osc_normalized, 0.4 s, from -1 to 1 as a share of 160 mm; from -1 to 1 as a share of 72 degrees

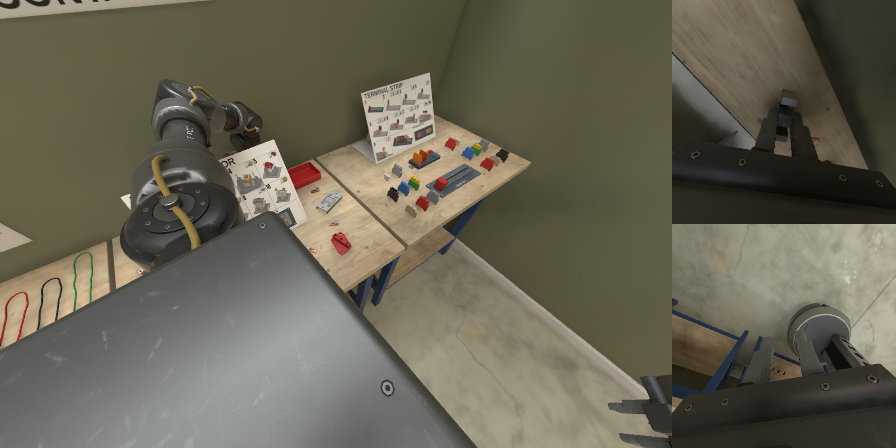R 460 -270 150, 0 0 -100, -81 -59 0, 30. L 286 798 34, -5 6 -100, 75 66 0, 18. Base. Head 51 51. Camera 98 59 652, 39 48 -78, 78 -63 0

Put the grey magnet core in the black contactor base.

[0.000, 0.000, 0.000, 0.000, 0.000, 0.000, 0.46, 0.044, -0.014, 0.251, -0.006, -0.013, 0.003, 0.78, 0.000, 0.000, 0.000, 0.000, 0.000]
